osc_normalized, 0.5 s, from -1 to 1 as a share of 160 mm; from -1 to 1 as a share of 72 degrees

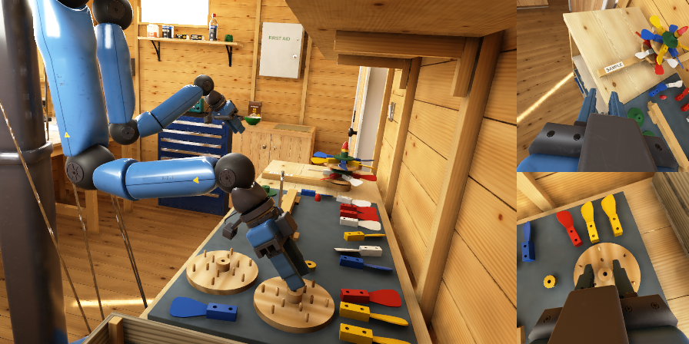R 521 -448 79, 54 -31 -78, -50 -87 0, 36. L 504 370 214, 64 23 -73, 50 -85 17, 26. Base. Camera 322 -977 432, 19 94 -27, 98 -18 8

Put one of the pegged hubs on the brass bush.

[-0.005, 0.005, -0.056, 0.001, 0.003, -0.065, 0.23, -0.003, 0.002, 0.003, 0.000, 0.000, 0.000, 0.45, 0.000, 0.000, 0.000]
